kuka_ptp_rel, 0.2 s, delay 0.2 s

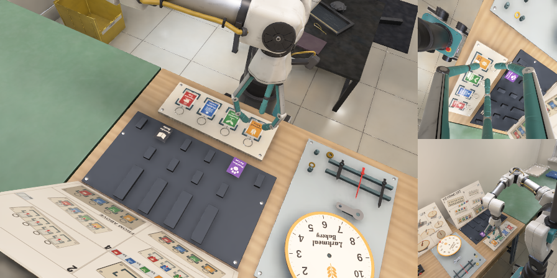R joints 107 14 -94 119 -88 81 -77, 333 91 77, 8 7 -99, 100 5 8, 41, tips 0 -28 200, 23 13 200, -23 14 200. Torso joints 261. Camera 738 168 644, -45 -23 -87, -51 86 4

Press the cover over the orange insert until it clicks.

PTP_REL {A1 0.90, A2 2.57, A3 1.11, A4 3.49, A5 -5.08, A6 -1.62, A7 2.36}
GRIP(69.8)
